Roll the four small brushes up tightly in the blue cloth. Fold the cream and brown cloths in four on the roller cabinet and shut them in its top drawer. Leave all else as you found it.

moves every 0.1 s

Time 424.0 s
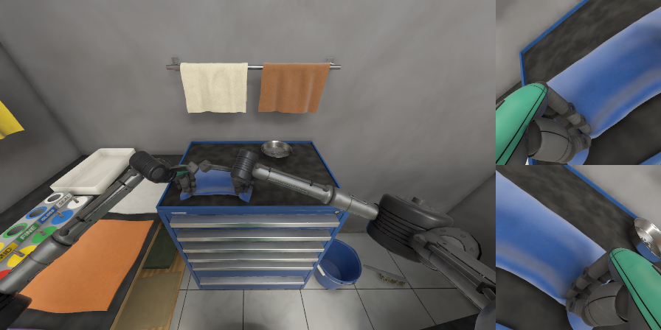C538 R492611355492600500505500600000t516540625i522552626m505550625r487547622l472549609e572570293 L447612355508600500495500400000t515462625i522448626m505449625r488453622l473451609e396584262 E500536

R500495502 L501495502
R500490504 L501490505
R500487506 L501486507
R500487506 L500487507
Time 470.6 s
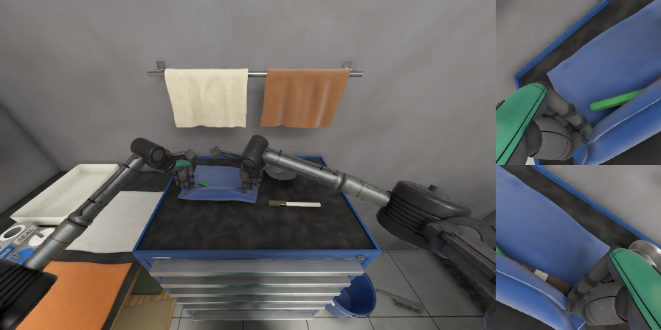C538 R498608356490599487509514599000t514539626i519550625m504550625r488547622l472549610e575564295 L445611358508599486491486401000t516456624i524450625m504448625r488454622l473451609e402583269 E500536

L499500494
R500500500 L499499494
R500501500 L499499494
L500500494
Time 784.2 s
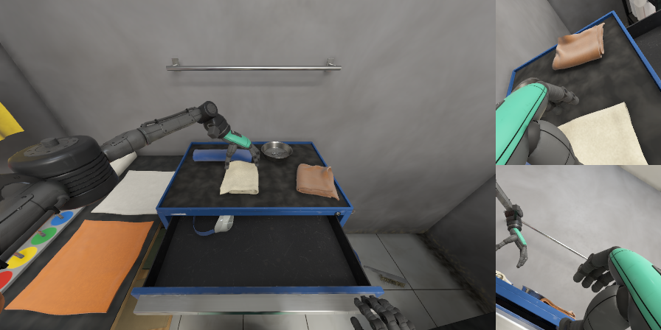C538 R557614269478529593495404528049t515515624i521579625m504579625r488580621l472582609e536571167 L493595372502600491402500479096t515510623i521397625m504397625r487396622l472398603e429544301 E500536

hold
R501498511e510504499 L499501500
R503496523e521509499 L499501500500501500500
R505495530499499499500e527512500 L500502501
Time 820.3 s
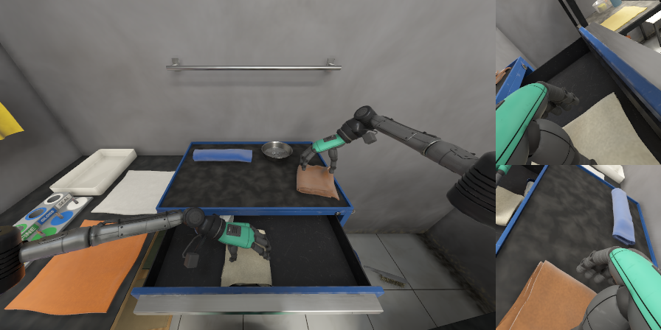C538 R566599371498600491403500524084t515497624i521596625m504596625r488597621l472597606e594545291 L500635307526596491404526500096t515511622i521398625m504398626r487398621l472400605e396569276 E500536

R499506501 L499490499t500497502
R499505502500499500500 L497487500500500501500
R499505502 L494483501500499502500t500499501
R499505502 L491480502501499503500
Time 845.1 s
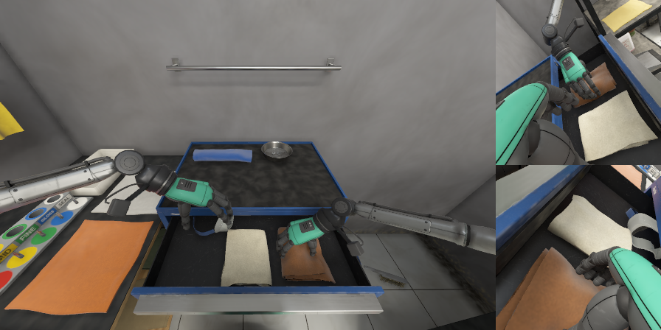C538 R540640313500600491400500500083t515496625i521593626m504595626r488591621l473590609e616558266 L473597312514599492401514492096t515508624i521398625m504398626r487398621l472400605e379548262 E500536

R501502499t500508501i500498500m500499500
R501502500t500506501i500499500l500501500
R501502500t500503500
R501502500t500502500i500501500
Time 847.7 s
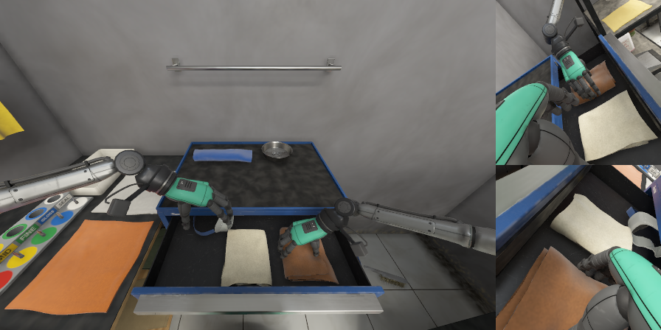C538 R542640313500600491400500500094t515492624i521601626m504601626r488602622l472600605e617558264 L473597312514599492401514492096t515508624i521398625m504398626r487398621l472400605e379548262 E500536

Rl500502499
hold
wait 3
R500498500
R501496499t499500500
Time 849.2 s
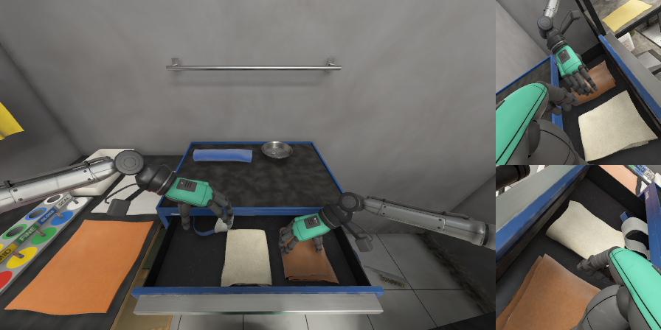C538 R542633313500600491400500501093t515492624i521600626m504601626r488602622l472602604e618555263 L473597312514599492401514492096t515508624i521398625m504398626r487398621l472400605e379548262 E500536

R503476500500502502500
R504473501500503503500
R505472501500503503500
R505472501500503503500
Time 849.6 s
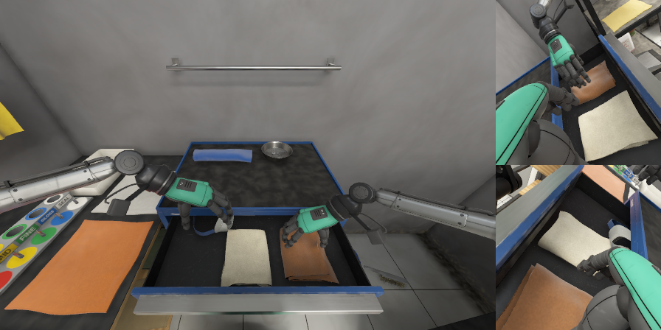C538 R544623313496600492400496504093t515492624i521600626m504601626r488602622l472602604e621551259 L473597312514599492401514492096t515508624i521398625m504398626r487398621l472400605e379548262 E500536

R505472501500503503500
R506472501500503503500
R507473501500503503500
R509474502500504503500
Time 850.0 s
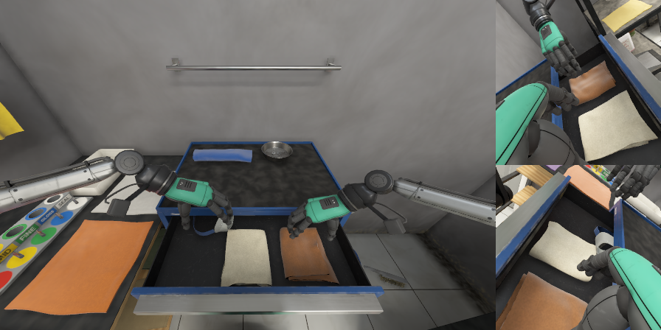C538 R546612314492599493401492509093t515492624i521600626m504601626r488602622l472602604e623548254 L473597312514599492401514492096t515508624i521398625m504398626r487398621l472400605e379548262 E500536

R510474503500505503500
R510475503500505503500
R510476503500505503500
R510478503500504503500
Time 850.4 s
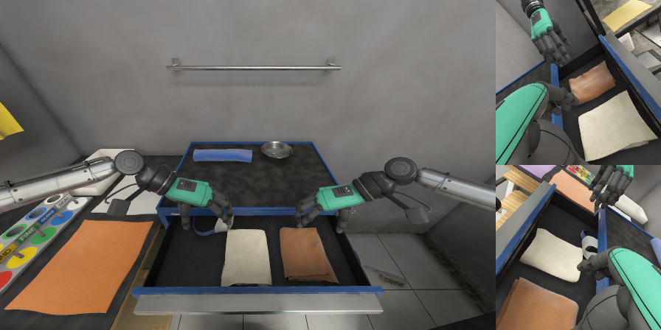C538 R550602315487599494402488515093t515492624i521600626m504601626r488602622l472602604e625545249 L473597312514599492401514492096t515508624i521398625m504398626r487398621l472400605e379548262 E500536

R507485502500503502500
hold
R500499500
hold
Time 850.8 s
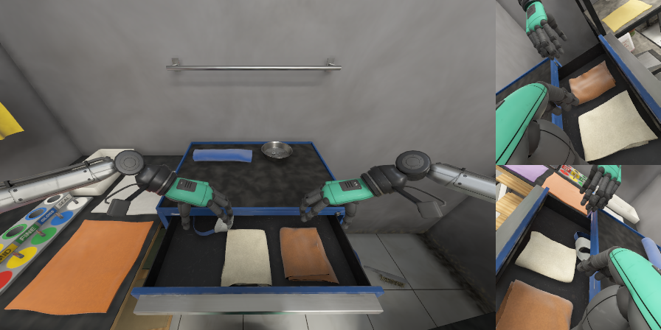C538 R552598315485599494403486518093t515492624i521600626m504601626r488602622l472602604e626543247 L473597312514599492401514492096t515508624i521398625m504398626r487398621l472400605e379548262 E500536

hold
B496500500
B485500500
B469500500
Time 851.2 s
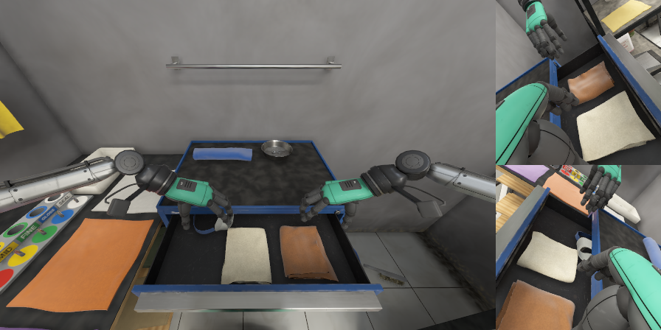C539 R552598315485599494403486518093t515492624i521600626m504601626r488602622l472602604e626543246 L473597311514599491401514492096t515508624i521398625m504398626r487398621l472400605e379547261 E500536

B455500500
B445500500
B441500500
B443500499
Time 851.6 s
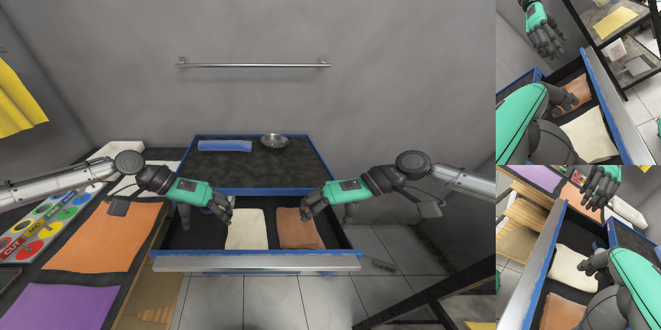C538 R552598316485599495403486518093t515492624i521600626m504601626r488602622l472602604e626544251 L473596312514599493401514492096t515508624i521398625m504398626r487398621l472400605e379548266 E500536

B452500499
B465500500
B481500500
hold
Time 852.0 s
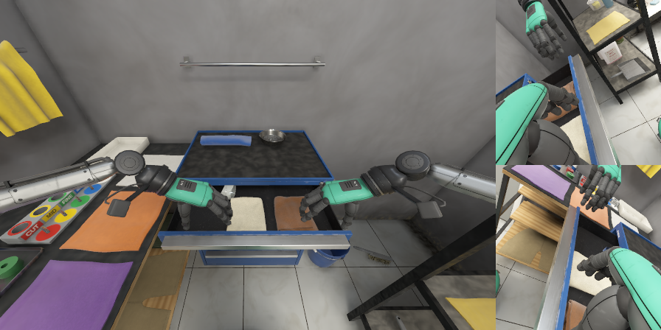C538 R552597316485599495403486518093t515492624i521600626m504601626r488602622l472602604e626544249 L473596313514599493401514492096t515508624i521398625m504398626r487398621l472400605e379548264 E500536

hold
hold
hold
hold
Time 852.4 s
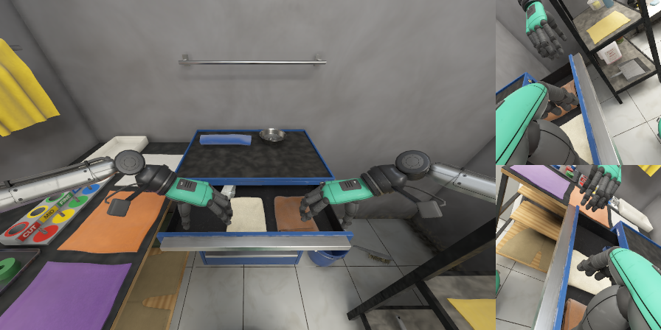C538 R552598315485599494403486518093t515492624i521600626m504601626r488602622l472602604e626543246 L473597312514599492401514492096t515508624i521398625m504398626r487398621l472400605e379548262 E500536

hold
hold
hold
hold
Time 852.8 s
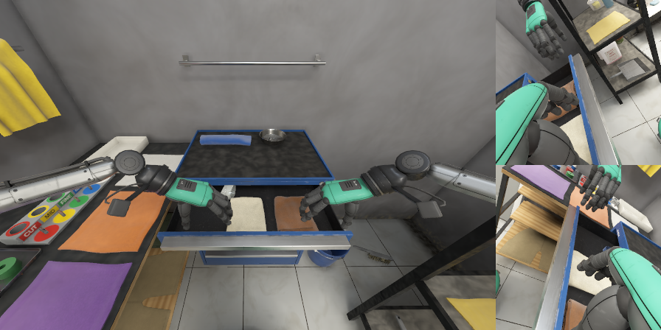C538 R552598315485599494403486518093t515492624i521600626m504601626r488602622l472602604e626543247 L473597312514599492401514492096t515508624i521398625m504398626r487398621l472400605e379548262 E500536

hold
hold
hold
Re499508499
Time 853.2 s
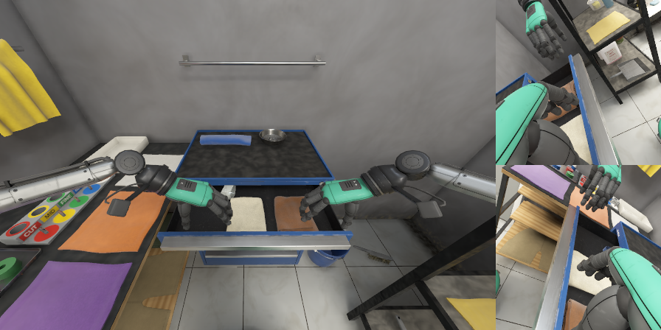C538 R552598315485599494403486518093t515492624i521600626m504601626r488602622l472602604e626543247 L473597312514599492401514492096t515508624i521398625m504398626r487398621l472400605e379548262 E500536

hold
Re499510499
hold
Re499511498
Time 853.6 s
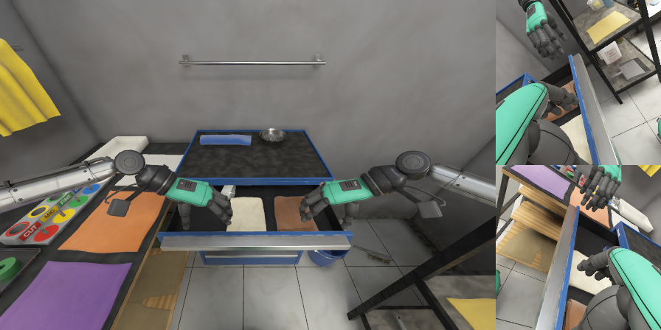C538 R552598315485599494403486518093t515492624i521600626m504601626r488602622l472602604e626547246 L473597312514599492401514492096t515508624i521398625m504398626r487398621l472400605e379548262 E500536

Re499512498
Re498514498
Re498514498
Re497515499
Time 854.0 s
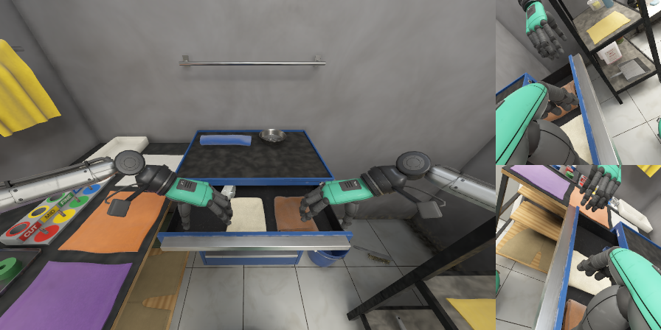C538 R552598315485599494403486518093t515492624i521600626m504601626r488602622l472602604e625552245 L473597312514599492401514492096t515508624i521398625m504398626r487398621l472400605e379548262 E500536

R500500500e497517498
Re496519498
Re494524497
Re491528498
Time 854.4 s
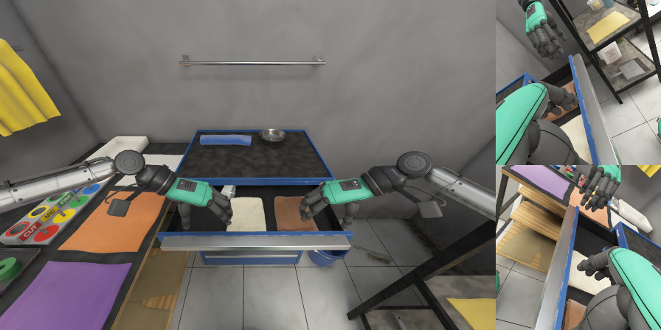C538 R552598315485599494403486518093t515492624i521600626m504601626r488602622l472602604e623560245 L473597312514599492401514492096t515508624i521398625m504398626r487398621l472400605e379548262 E500536

R500500500500501500500t500504500m500498499r500497500l500498501e491528496
R500502498502505502500t500510500i500496499m500493499r500492500l500494503e497514488
R500505495503509504500t500513501i500492500m500489500r500488500l500491504
R501507493504511505500t500513500i500491499m500487500r500488500l500492504
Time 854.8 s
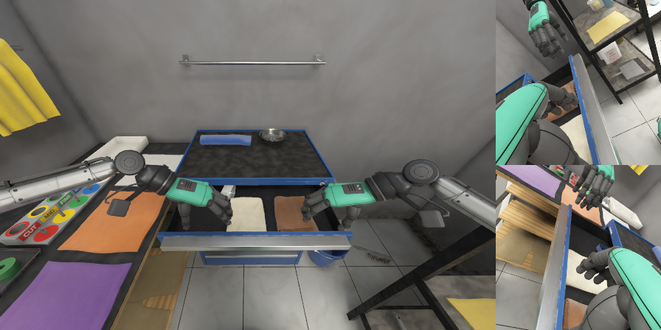C538 R552599314481598498405482525075t515503625i521594626m504593625r488592622l472594607e622566240 L473597312514599492401514492096t515508624i521398625m504398626r487398621l472400605e379548262 E500536

R501507492505511505500t500513500i500490499m500488500r500488500l500491503
R500507492505510505500t500511500i500490500m500488500r500488500l500490501
R500507493504510505500t500511500i500488500m500488500r500488500l500489500e496513470
R500508494504511506500t500510500i500488500m500488500r500488500l500492499
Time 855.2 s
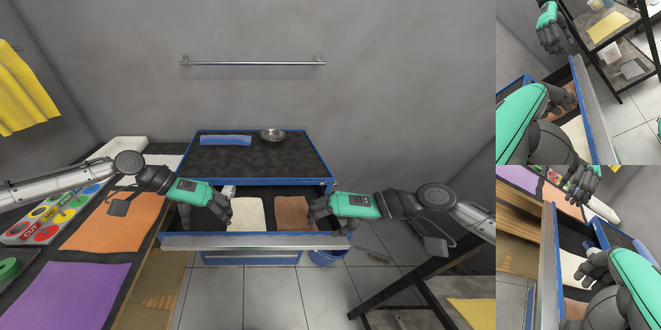C538 R551602312475596508411474537047t515517625i521581626m504577625r488577622l473581609e624564229 L473597312514599492401514492096t515508624i521398625m504398626r487398621l472400605e379548262 E500536

R500507493504512505500t500509500i500488500m500488500r500488500l500491499
R501507493504511505500t500509500i500488500m500488500r500488500l500488500
R501507493504511505500t500510500i500488500m500489500r500489500l500488500
R501508493505511505500t500510500i500489500m500495500r500495500l500490500
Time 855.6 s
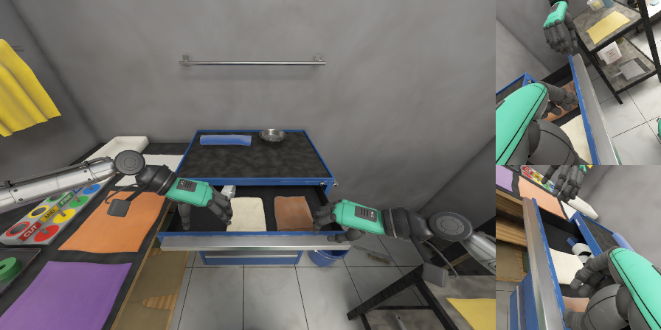C538 R552605310470594518420465549021t515528625i521566626m504563625r488563622l472567609e618573215 L473597312514599492401514492096t515508624i521398625m504398626r487398621l472400605e379548262 E500536

R500509493505511505500t500504500i500494500m500496500r500497500l500495500
R500510493505510505500t500501500i500498500m500499500l500497500
R501510493505510505500t501504498i500497499m500497499
R501510492506510505500t500502500i500499500m500499500r500499500
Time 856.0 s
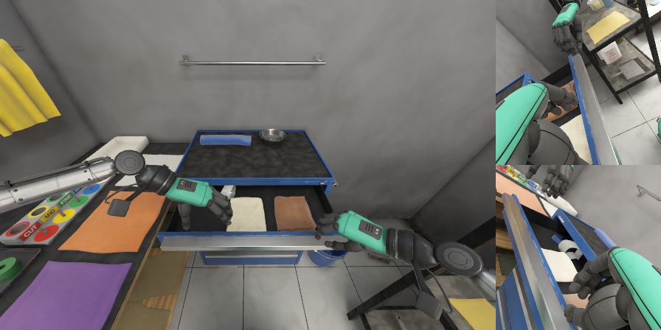C538 R552609307467590530431455557012t515533624i521560625m504560625r488561622l472563609e610578202 L473597312514599492401514492096t515508624i521398625m504398626r487398621l472400605e379548262 E500536

R502511492506511505500t500504499i500497499m500499500
R501512493506511506500t500506499i500496499m500499500
R501512493505510506500t500499500i500501500m500501500
R501511493505510505500i500502501m500501500
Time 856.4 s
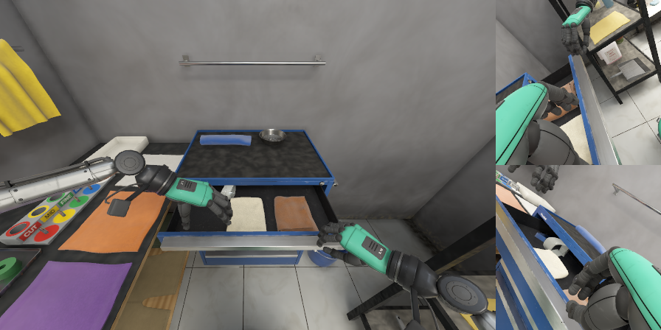C538 R552614304465584541444446562008t515536623i521559625m504560625r488561622l472563609e599581190 L473597312514599492401514492096t515508624i521398625m504398626r487398621l472400605e379548262 E500536

R501511493505510505500t500496501
R500512493506510505500
R500512493506510506500
R500512495505509505500
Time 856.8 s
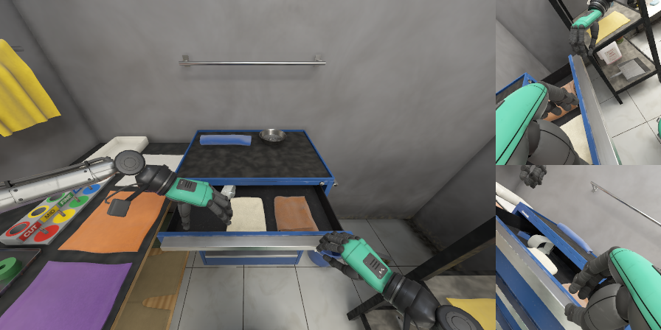C538 R553618302466577553457437565012t515533624i521560626m504561625r488561622l472563609e585584181 L473597312514599492401514492096t515508624i521398625m504398626r487398621l472400605e379548262 E500536

R499513497504508504500
R499514499504507502500e473506493
R498514500504507502500e477505495
R498515500504506502500e478505497
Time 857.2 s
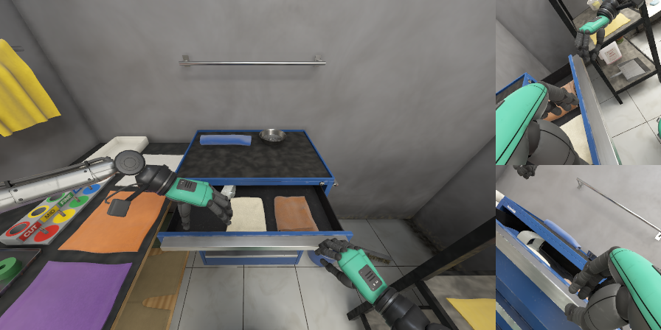C538 R552624302469573561466432565012t515533624i521560626m504561625r488561622l472563609e574586177 L473597312514599492401514492096t515508624i521398625m504398626r487398621l472400605e379548262 E500536

R498515500504506502500e477506498
R498515500504506501500e475506499
R498515500503506501500e475506500
R498514500503506502500e474505501
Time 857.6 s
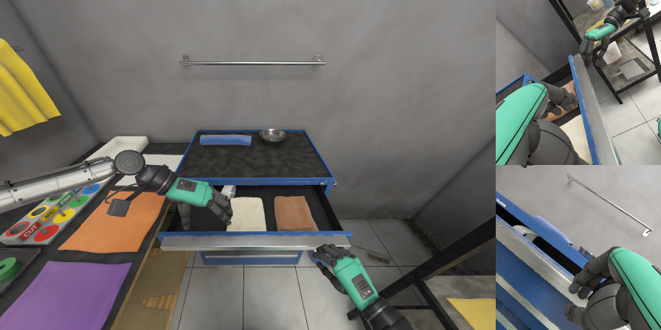C538 R552630302473569567473428564012t515533624i521560626m504561625r488561622l472563609e564589177 L473597312514599492401514492096t515508624i521398625m504398626r487398621l472400605e379548262 E500536

R498514500503506502500e476505502
R499509500502504501500e485503501
Re494501501
R500499500
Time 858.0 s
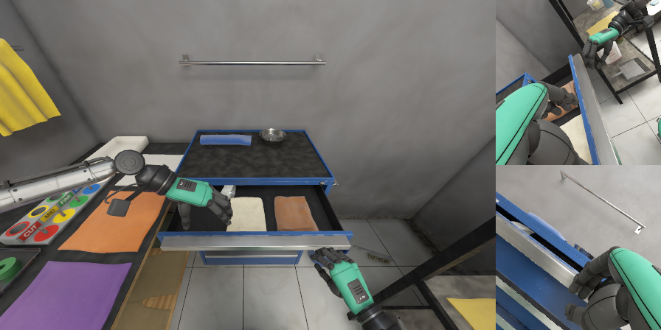C538 R551633302475567570477426563012t515533624i521560626m504561625r488561622l472563609e557590177 L473597312514599492401514492096t515508624i521398625m504398626r487398621l472400605e379548262 E500536

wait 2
R500500500
hold
R500500502e504501501
R500500505e508502502
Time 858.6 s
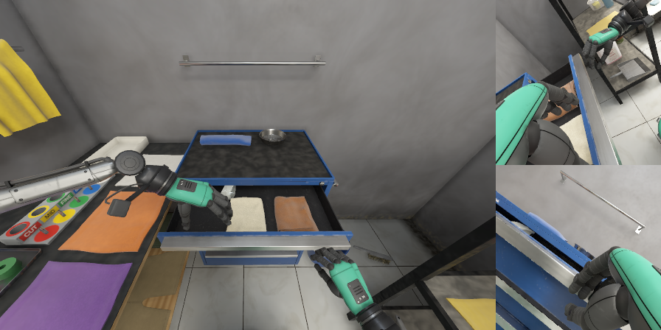C538 R551633302475567570477426563012t515533624i521560626m504561625r488561622l472563609e557590178 L473597312514599492401514492096t515508624i521398625m504398626r487398621l472400605e379548262 E500536

R500500507501500500500e509504504
R500500508e507505505
R500501508
R500500510
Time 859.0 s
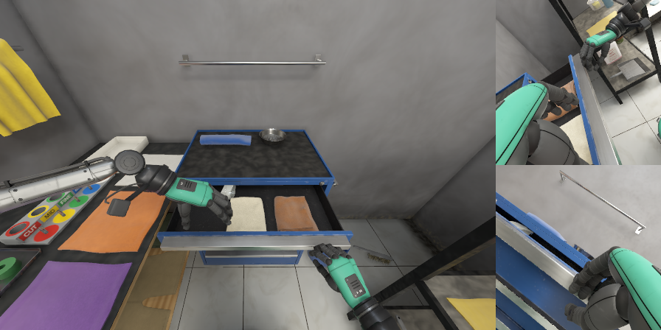C538 R551633305475567570477425562012t515533624i521560626m504560625r488559621l472563609e560592179 L473597312514599492401514492096t515508624i521398625m504398626r487398621l472400605e379548262 E500536

R500500513
R500501516r499503501
R500501518r499504501
R500501519m499501501r499505501
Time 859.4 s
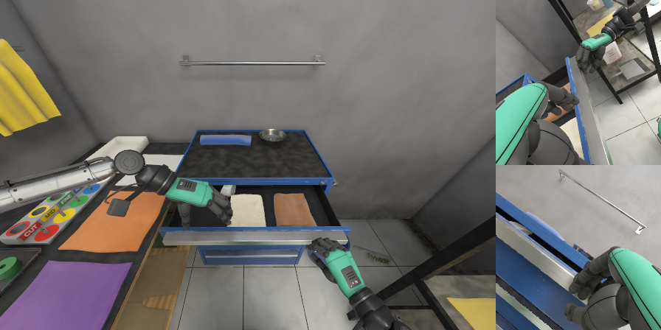C538 R551633310475566570477425562012t515533624i521560626m504560625r488558621l472563609e563595184 L473596312514599492401514492096t515508624i521398625m504398626r487398621l472400605e379548263 E500536

R501501520
R501500520m500501501r499505502
R501500520m500501501r499505502e515508516
R500500519r499505502e515507516
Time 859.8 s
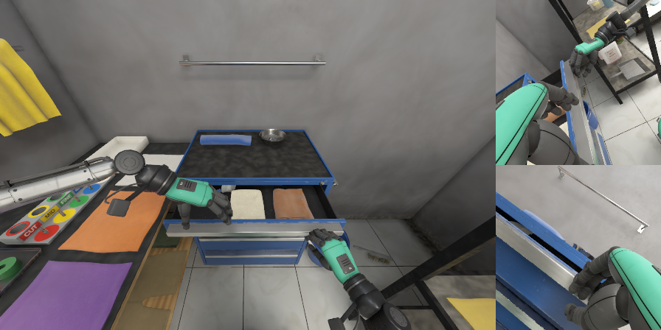C538 R551633317475566570477425562012t515533624i521560626m504560625r487559621l472563609e567598189 L473597312514599492401514492096t515508624i521398625m504398626r487398621l472400605e379548262 E500536

R500500519r499506502
R500500519
R500500520
R501500520r499506502
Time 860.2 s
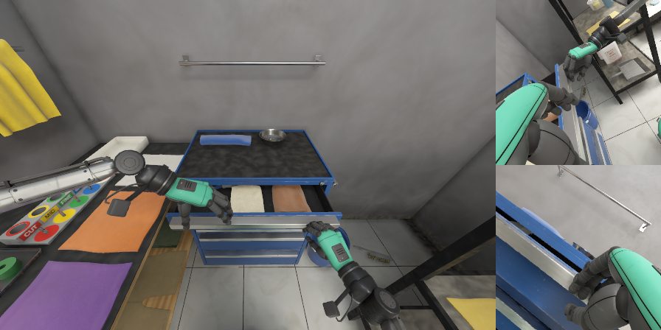C538 R551633324475567570477425563012t515533624i521560626m504561626r487560621l472563609e571601195 L473597312514599492401514492096t515508624i521398625m504398626r487398621l472400605e379548262 E500536

R501500520
R500500519r500507502
R500500519m500500499
R500500519
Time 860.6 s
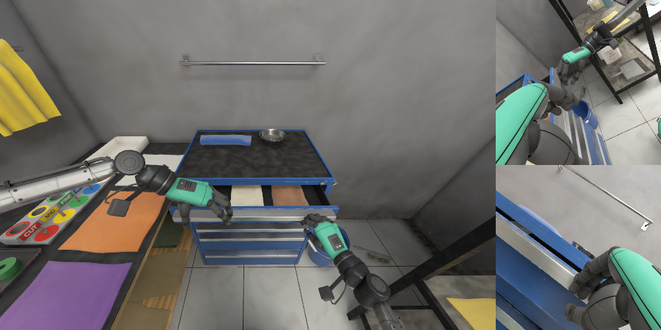C538 R551633332475567570477425563012t515533624i521560626m504561626r488560621l472563609e574603202 L473597312514599492401514492096t515508624i521398625m504398626r487398621l472400605e379548262 E500536

R500500520e512504519
R500500520
R500500520r499507503
R500499519
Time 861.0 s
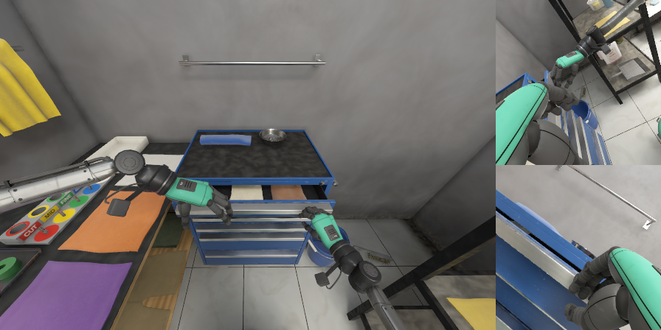C538 R551633339475567570477425563012t515533624i521560626m504561625r488561621l472563609e578605209 L473597312514599492401514492096t515508624i521398625m504398626r487398621l472400605e379548262 E500536

R499499519
R499499520
R500500520
R500500520
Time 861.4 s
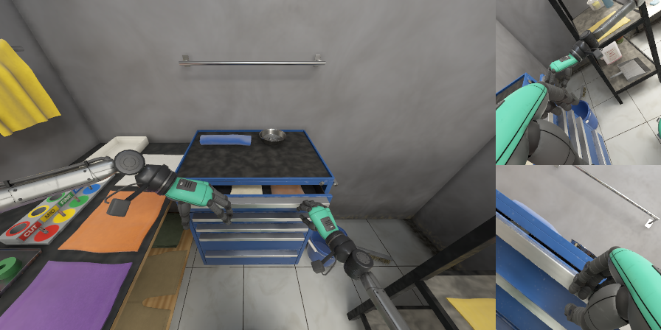C538 R551633346475567570477425563012t515533624i521560626m504561625r488561622l472563609e580606216 L473596312514599492401514492096t515508624i521398625m504398626r487398621l472400605e379548262 E500536

R500500519
R499499519r499506501
R499499519r499506501
R500500520e505499520
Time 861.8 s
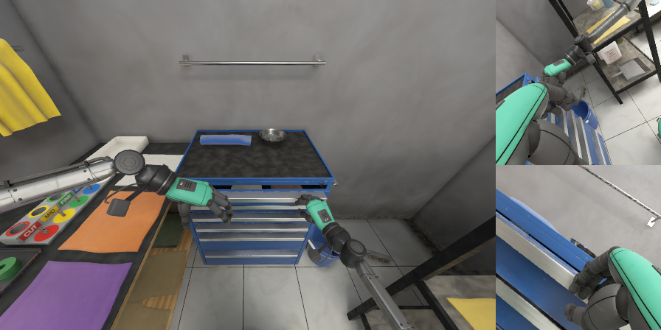C538 R551633353475567570478425563012t515533624i521560626m504561625r487560621l472563609e581607223 L473597312514599492401514492096t515508624i521398625m504398626r487398621l472400605e379548262 E500536

R500500516e504499516
hold
hold
R500499501
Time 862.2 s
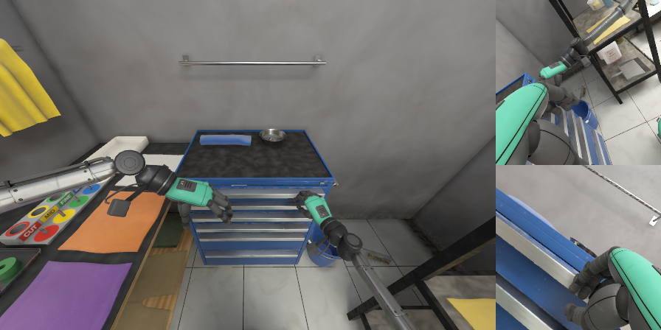C538 R551633357475567570478425563012t515533624i521560626m504561625r487565623l472563609e582607227 L473597312514599492401514492096t515508624i521398625m504398626r487398621l472400605e379548262 E500536

Rr500502500
Rr501496499
Rr501494499
hold
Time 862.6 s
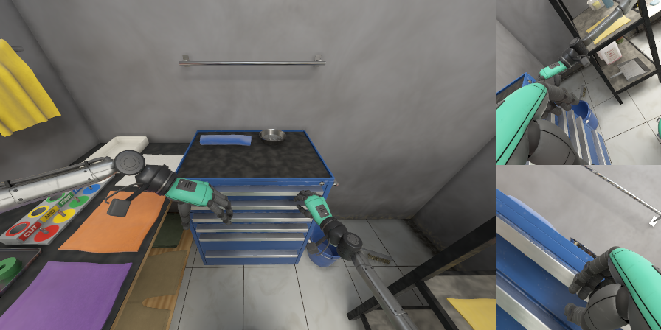C538 R551633357475567570477425563012t515533624i521560626m504561625r487563622l472563609e582607227 L473597312514599492401514492096t515508624i521398625m504398626r487398621l472400605e379548262 E500536

hold
R500500501r500499499
R500500503
R500500505
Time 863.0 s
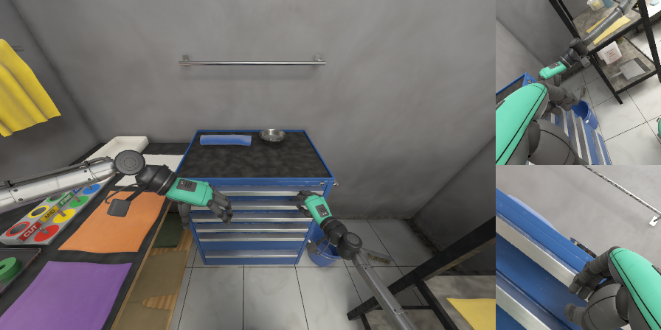C538 R551633358475567570477425563012t515533624i521560626m504561625r488561621l472563609e582607228 L473597312514599492401514492096t515508624i521398625m504398626r487398621l472400605e379548262 E500536

R500500505
R500500505
R499500504
R499500504
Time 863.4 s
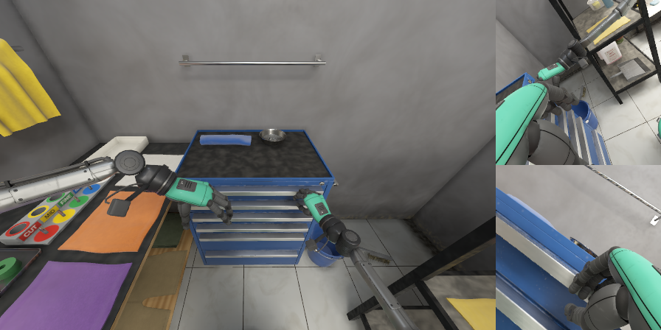C538 R551633360475567570477425563012t515533624i521560626m504561625r488561621l472563609e581607230 L473597312514599492401514492096t515508624i521398625m504398626r487398621l472400605e379548262 E500536

R500500504499499501500
R500499505
R500499505500500500500
R500500505
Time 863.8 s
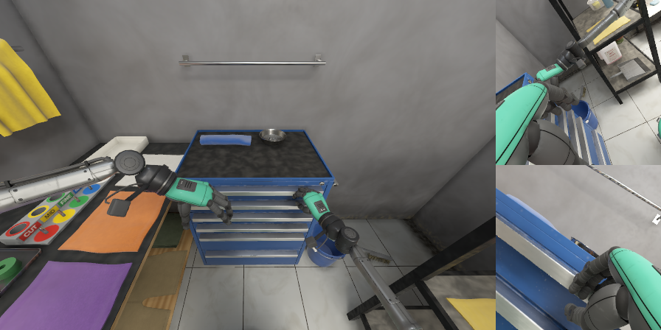C538 R551633361474567570477426563012t515533624i521560626m504560625r488559621l472563609e582607232 L473597312514599492401514492096t515508624i521398625m504398626r487398621l472400605e379548262 E500536

R500500505
R501501506r500503501
R501501507m500502501
R501501501m500503502r499505502
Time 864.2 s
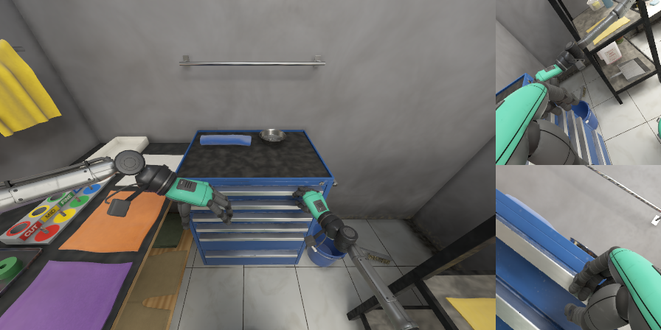C538 R551633363475566570478425562011t515533624i521560626m504558624r488557620l472563609e581607233 L473597312514599492401514492096t515508624i521398625m504398626r487398621l472400605e379548263 E500536

Rr499506503
R500501501m500503502r499506503
Rr499506502
Rm500503501
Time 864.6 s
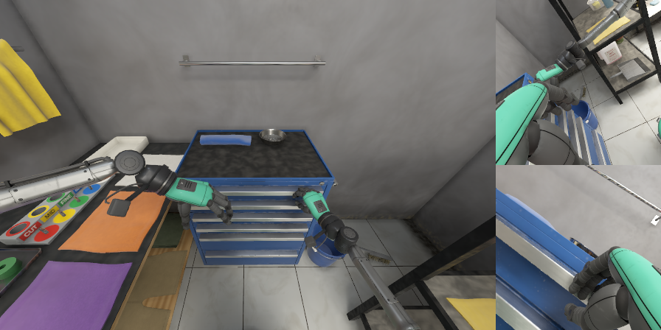C538 R551633362475567570478425563012t515533624i521560626m504560626r488559621l472563609e581607232 L473597312514599492401514492096t515508624i521398625m504398626r487398621l472400605e379548262 E500536

Rr499507502
R501501500t500495500i500505500m499507500r499510502l500505500
R501500495499499500500t500490500i500510500m499514500r499514501l500510500
R501499491t500485500i500515500m499520499r499521501l500512501
